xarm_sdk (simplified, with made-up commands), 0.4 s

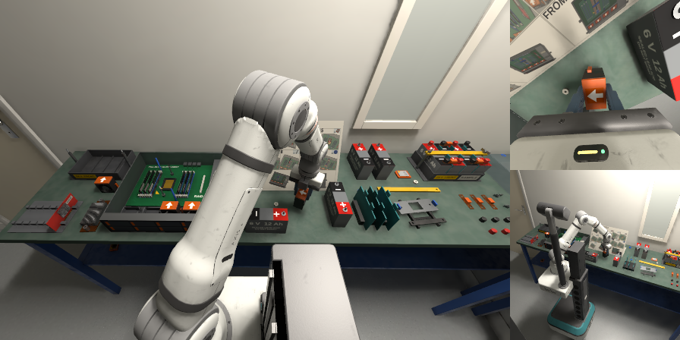R -258 -433 86, 0 0 -100, -88 47 0, 37. Base. Head -90 46. Camera -77 69 737, 0 -70 -72, -100 0 0
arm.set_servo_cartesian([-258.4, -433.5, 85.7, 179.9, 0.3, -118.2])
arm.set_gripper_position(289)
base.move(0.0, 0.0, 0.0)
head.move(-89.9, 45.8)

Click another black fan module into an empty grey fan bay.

arm.set_servo_cartesian([-226.0, -431.6, 176.1, 179.9, 0.2, -121.7])
arm.set_gripper_position(204)
